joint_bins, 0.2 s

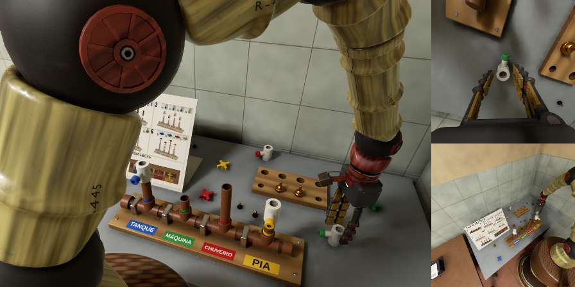R joints 59 28 36 81 0 35 31, 335 -515 58, -1 1 -100, 100 0 -1, 50. Torso joints 264. Base. Camera -118 -166 638, 82 -4 -57, -4 -100 2

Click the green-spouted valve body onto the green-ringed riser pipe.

128 130 129 127 128 126 128 86 128 128 128 128
